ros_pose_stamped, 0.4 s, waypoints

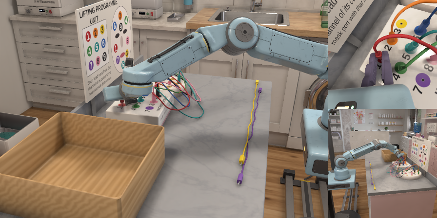R 772 191 94, 52 -63 -58, -77 -64 0, 11. Base. Camera 342 1142 554, 26 -86 -44, -96 -29 0
pose: {position: {x: 0.7720, y: 0.1907, z: 0.0938}, orientation: {x: 0.804, y: -0.379, z: 0.414, w: 0.197}}
gripper: {position: 0.0108}
base: {forward: 0.0000, left: 0.0000, turn_left: 0.000}

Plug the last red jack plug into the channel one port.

pose: {position: {x: 0.7720, y: 0.1907, z: 0.0858}, orientation: {x: 0.804, y: -0.378, z: 0.414, w: 0.197}}
gripper: {position: 0.0000}
base: {forward: 0.0000, left: 0.0003, turn_left: 0.000}
